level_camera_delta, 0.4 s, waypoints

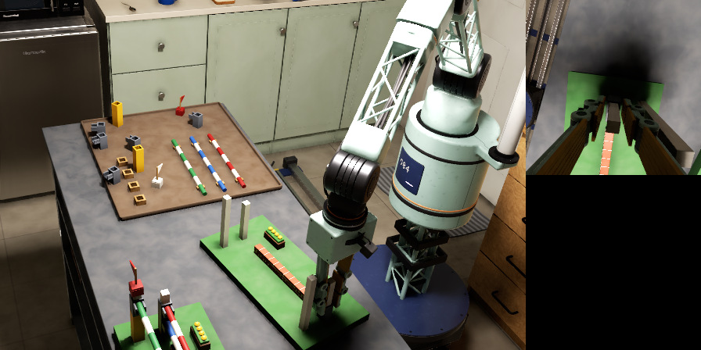R 233 1044 1017, 0 100 0, -81 0 -59, 33. Base. Camera 1122, 5 58 82, 100 -9 0

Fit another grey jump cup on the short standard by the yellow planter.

R499402501500500500500 B500500500
